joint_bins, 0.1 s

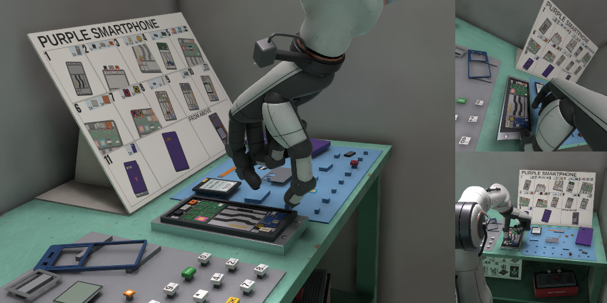R joints -7 -5 117 -39 50 34, 572 17 817, -7 2 -100, 90 -42 -7, 35, tips 22 26 169, 23 102 160, 8 62 105, -14 57 94, -30 55 85. Torso joints 254. Base. Camera 281 654 1098, 47 -83 -30, -88 -47 -5

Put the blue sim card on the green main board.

128 128 129 121 132 140 51 128 128 129 129 125 128 128 128 128 128 128 128 128 128 128 128 128 128 128
